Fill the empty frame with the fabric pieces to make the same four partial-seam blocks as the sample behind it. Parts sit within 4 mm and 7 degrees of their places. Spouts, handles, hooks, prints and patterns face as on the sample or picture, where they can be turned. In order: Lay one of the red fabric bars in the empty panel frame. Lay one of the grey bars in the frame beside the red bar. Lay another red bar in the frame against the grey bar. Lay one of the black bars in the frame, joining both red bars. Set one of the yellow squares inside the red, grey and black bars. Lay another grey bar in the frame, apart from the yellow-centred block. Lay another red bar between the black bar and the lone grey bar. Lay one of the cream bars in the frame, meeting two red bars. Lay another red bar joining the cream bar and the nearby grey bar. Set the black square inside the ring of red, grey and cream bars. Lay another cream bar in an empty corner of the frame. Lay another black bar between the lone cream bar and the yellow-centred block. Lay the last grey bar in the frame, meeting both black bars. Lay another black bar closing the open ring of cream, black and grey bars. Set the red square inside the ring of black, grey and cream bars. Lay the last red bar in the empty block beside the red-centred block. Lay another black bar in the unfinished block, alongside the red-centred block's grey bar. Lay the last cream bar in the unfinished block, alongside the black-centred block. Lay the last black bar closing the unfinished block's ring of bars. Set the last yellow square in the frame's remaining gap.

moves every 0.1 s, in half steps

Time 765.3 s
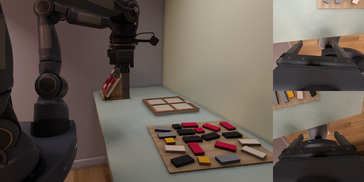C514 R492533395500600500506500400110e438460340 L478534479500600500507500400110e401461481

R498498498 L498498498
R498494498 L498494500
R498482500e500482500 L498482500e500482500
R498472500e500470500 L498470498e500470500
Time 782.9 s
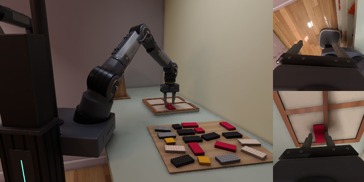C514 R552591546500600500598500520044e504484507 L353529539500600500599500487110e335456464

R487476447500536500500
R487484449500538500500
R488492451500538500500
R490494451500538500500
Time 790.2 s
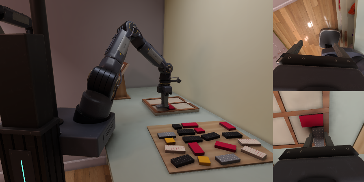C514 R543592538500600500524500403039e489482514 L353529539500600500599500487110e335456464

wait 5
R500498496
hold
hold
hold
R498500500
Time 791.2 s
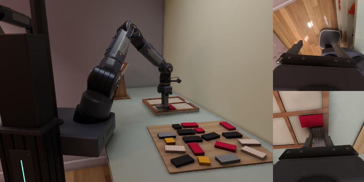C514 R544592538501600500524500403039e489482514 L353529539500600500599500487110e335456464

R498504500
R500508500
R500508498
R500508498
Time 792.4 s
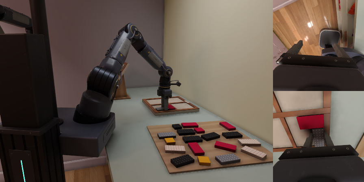C514 R544597538501600500524500403039e490485515 L353529539500600500599500487110e335456464

R500500498500500500510
R500500498500500500505
hold
hold
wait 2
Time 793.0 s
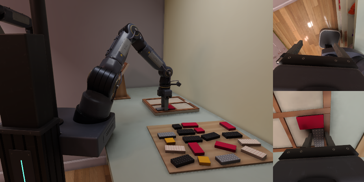C514 R544597538501600500524500403044e491485516 L353529539500600500599500487110e335456464

hold
hold
R500482498
R505468494500498500505
R522460478500490500500
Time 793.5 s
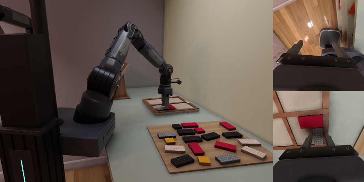C514 R545593537501600500526500403044e490483514 L353529539500600500599500487110e335456464

R542462462500480500500
R555472453500472500500
R557484451500466500500
R555492451500464500500
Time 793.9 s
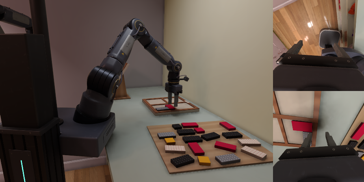C514 R556588527500600500546500411049e497480507 L353529539500600500599500487110e335456464

R555496453500464500500
R553498453500464500500e540510480
R553498453500464500500
R555498451500464500500
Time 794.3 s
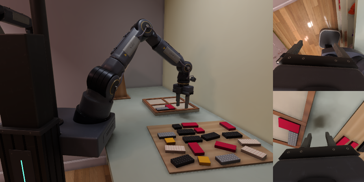C514 R566588518500600500566500425049e507481502 L353529539500600500599500487110e335456464

R555498451500464500500
R555498451500464500500
R553498453500464500500
R555498451500464498500
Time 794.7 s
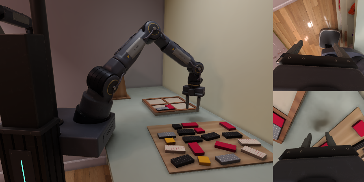C514 R580587507500600500585500448049e516484496 L353528539500600500599500487110e335456464

R555498451500464498500
R555498453500464500500
R555500453500464500500
R553500451500464500500
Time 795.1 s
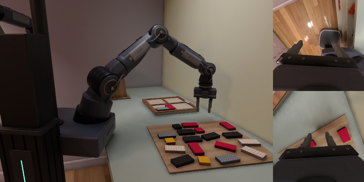C514 R592588497500600500596500473049e524488490 L353528539500600500599500487110e335456464

R553498451500464498500
R553498453500464498500
R555498451500464500500
R555500453500464500500
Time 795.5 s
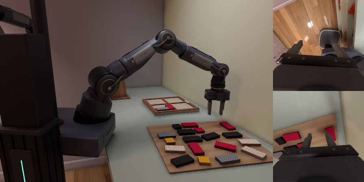C514 R604588486500600500600500499049e532495483 L353528539500600500599500487110e335456464

R555504453500466498500
R555510451500470498500
R551518452502478500500
R535522465502488500500
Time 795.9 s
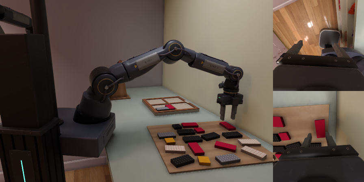C514 R616591477500600500598500519049e540506475 L353528539500600500599500487110e335456464

R518520482
R505510494
hold
hold
hold
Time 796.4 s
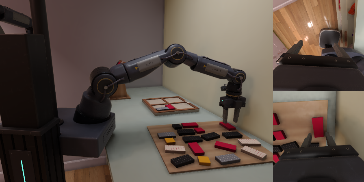C514 R617593475500600500598500520049e542510473 L353528539500600500599500487110e335456464

hold
hold
R498496500
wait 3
R496510502
R496522502500498500500
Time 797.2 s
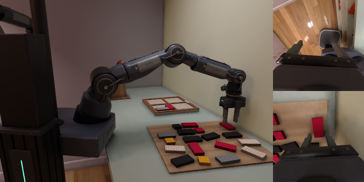C514 R617594476500600500598500520049e542511473 L353528539500600500599500487110e335456464

R496526502
R498520498
R498512498
R498506498500500498485
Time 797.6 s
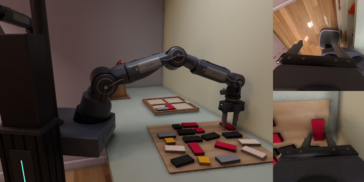C514 R617599476500600500598500521049e543513474 L353528539500600500599500487110e335456464

Re499502508
R498500500
R498500500
hold
R498500500500500500493
hold
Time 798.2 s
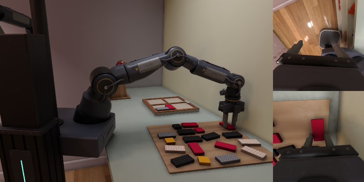C514 R617599476500600500598500521039e543514475 L353528539500600500599500487110e335456464

R498500500500500500504
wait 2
R498484500
R496466502
R481444514
R461432529
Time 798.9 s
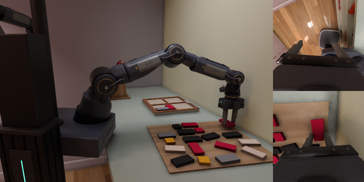C514 R615593477500600500598500521039e541509475 L353528539500600500599500487110e335456464

R439444549
R424468559
R416484567
R413492568500498502500
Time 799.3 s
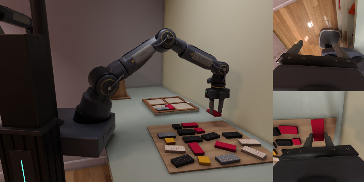C514 R601585490501600500598499521039e530492482 L353528539500600500599500487110e335456464

R415496569
R415498569e451460534
R415498569
R415498569500498500500
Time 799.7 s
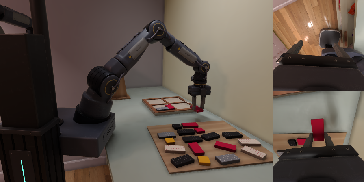C514 R582585505500600500598500522039e520482489 L353528539500600500599500487110e335456464

R418498565
R416498567
R415498569
R417498569500498500500
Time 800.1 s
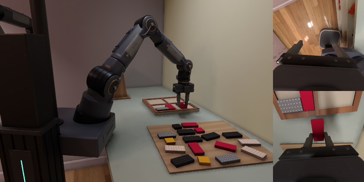C514 R565585520501600500597500523039e510477493 L353529539500600500599500487110e335456464

R417498569
R415498569e453492530
R416500567e453496532
R418504567e457500532
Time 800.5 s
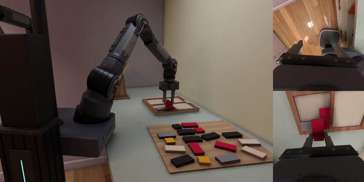C514 R547585535501600500597499523039e500475499 L353529539500600500599500487110e335456464

R424514561500498502500e463506535
R435520554
R459522534
R481520514
